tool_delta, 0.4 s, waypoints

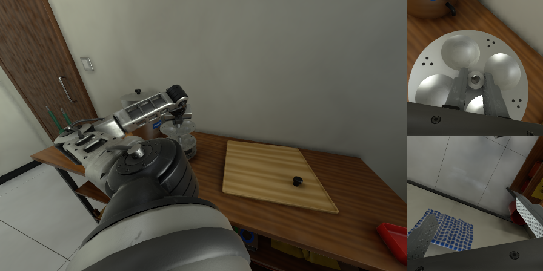R 360 -29 -343, 0 100 0, -31 0 95, 110. L -125 282 596, -17 76 63, 97 0 25, 21. Base. Head 72 31. Camera 485, 0 51 86, 100 0 0

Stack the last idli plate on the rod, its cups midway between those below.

R500500500 L485500516500500500479 E499500
